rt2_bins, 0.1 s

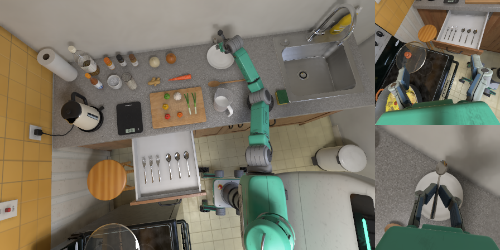R 167 -1002 295, 25 -52 -82, -90 -43 0, 7. L 415 258 540, 49 -56 -67, -79 -61 -7, 116. Base. Camera 351 -251 1398, 2 -20 -98, -100 0 -2

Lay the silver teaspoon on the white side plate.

0 124 128 116 123 126 130 255 128 128 128 128 128 128 0 128 128 128
